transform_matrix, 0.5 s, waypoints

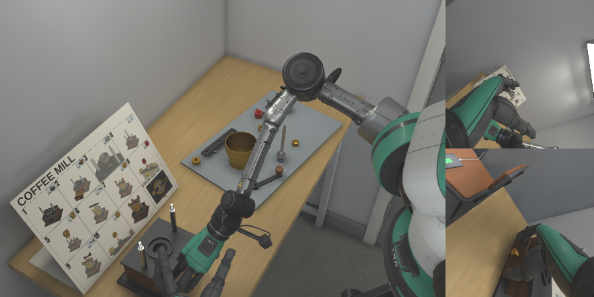R 524 -125 56, 33 -18 -93, 49 87 0, 73, tips 15 4 124, 24 91 126, 6 92 125, -10 40 66, -21 39 59. L 499 56 396, -4 -98 17, -99 6 12, 96, tips 15 12 123, 21 -106 124, 4 -106 125, -13 -107 122, -28 -104 102. Base. Camera 448 534 1096, 1 -73 -69, -100 -1 0
right matrix: -0.808 0.490 0.327 0.524 0.455 0.871 -0.184 -0.125 -0.375 0.000 -0.927 0.056; gripper: 0.073; thumb: 0.015 0.004 0.124; index: 0.024 0.091 0.126; middle: 0.006 0.092 0.125; ring: -0.010 0.040 0.066; little: -0.021 0.039 0.059
left matrix: 0.125 -0.991 -0.044 0.499 0.167 0.064 -0.984 0.056 0.978 0.116 0.174 0.396; gripper: 0.096; thumb: 0.015 0.012 0.123; index: 0.021 -0.106 0.124; middle: 0.004 -0.106 0.125; ring: -0.013 -0.107 0.122; little: -0.028 -0.104 0.102
base: 0.000 0.000 0.000

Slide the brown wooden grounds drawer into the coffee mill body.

right matrix: -0.807 0.491 0.328 0.529 0.455 0.871 -0.184 -0.128 -0.376 0.001 -0.927 0.057; gripper: 0.076; thumb: 0.015 0.002 0.124; index: 0.024 0.092 0.126; middle: 0.007 0.093 0.126; little: -0.021 0.039 0.060
left matrix: 0.125 -0.991 -0.044 0.498 0.167 0.065 -0.984 0.056 0.978 0.116 0.174 0.396
